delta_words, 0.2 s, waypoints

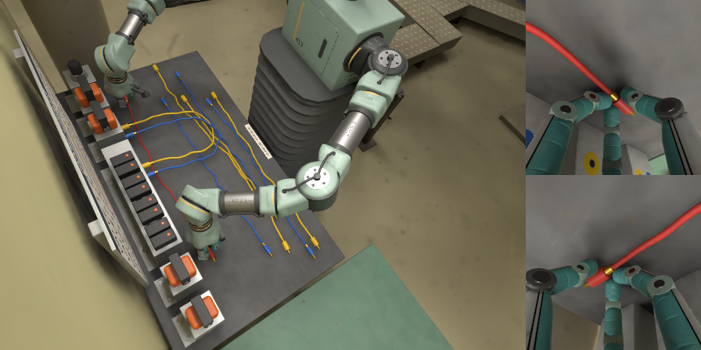R -351 946 770, -13 97 19, -74 3 -67, 14, tips 0 -28 147, 7 4 146, -7 4 147. L -19 944 253, 12 97 -19, 92 -4 40, 9, tips 0 18 150, 7 -6 147, -7 -7 147. Base. Camera 962, 13 87 47, 99 -15 0

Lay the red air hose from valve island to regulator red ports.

R right 0 close 2t500503501i499500500m501500500 L down 1 tipaway 0 close 9t500488495i498507499m503507498 B500500500
